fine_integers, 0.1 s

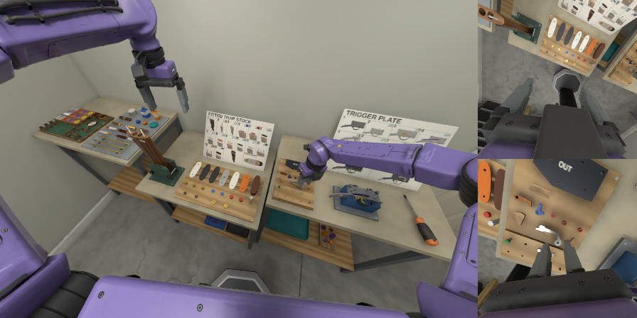R 531 -244 922, -1 0 -100, 35 -94 0, 27. L 546 264 1256, 0 0 -100, 0 -100 0, 94. Base. Camera 128 8 1530, 64 6 -77, 9 -100 0
53082,-24427,92209,30907,5565,-97,2674,54597,26384,125608,31415,4,3,9400,0,0,0

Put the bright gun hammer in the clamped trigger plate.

53076,-24452,91983,30882,5532,-54,2674,54496,26282,125675,31418,0,13,9400,-1,2,-2
